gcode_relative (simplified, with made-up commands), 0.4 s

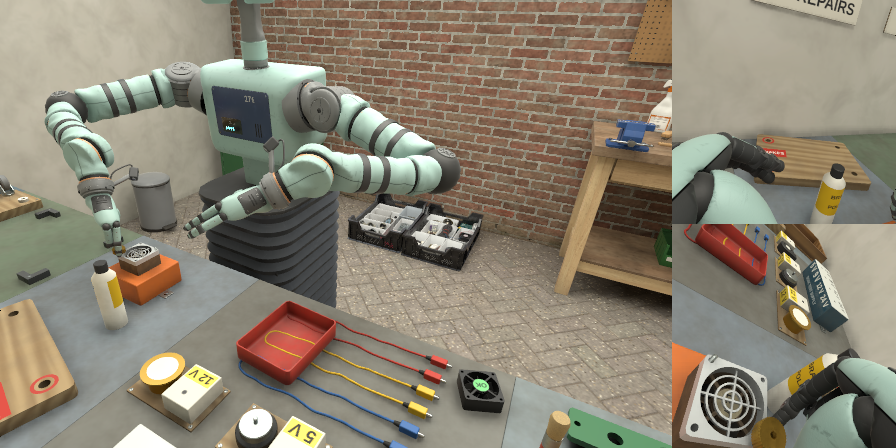R 480 -17 101, 1 0 -100, 51 86 0, 10, tips 12 24 104, 14 56 105, 6 36 54. L 436 229 219, 0 -82 -58, -100 -1 0, 81, tips 13 10 103, 18 -89 104, 3 -89 105. Base. Camera 889 740 544, -78 -44 -45, -50 86 3

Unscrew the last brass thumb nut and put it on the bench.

T1 G91 G1 X-0.7 Y0.0 Z-0.6 A-0.1 B0.0 C-38.0 S14.8
T1 M100 (thumb) 0.1 -5.0 0.3
T1 M100 (index) 1.2 6.3 0.6
